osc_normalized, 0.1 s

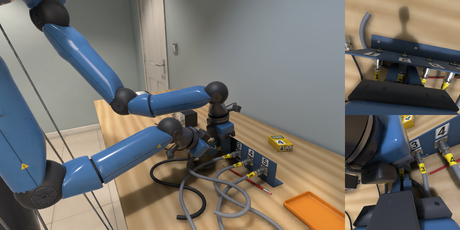R 573 26 891, 70 39 -60, 22 -92 -33, 10. L 619 39 879, 17 9 -98, 24 -97 -5, 24. Base. Camera 351 -590 1262, 13 93 -34, 99 -16 -5

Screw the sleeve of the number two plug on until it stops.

[0.000, 0.000, 0.000, 0.000, 0.000, 0.000, 0.81, -0.001, -0.002, 0.047, 0.000, 0.000, 0.000, 0.49, -0.002, 0.000, 0.001]
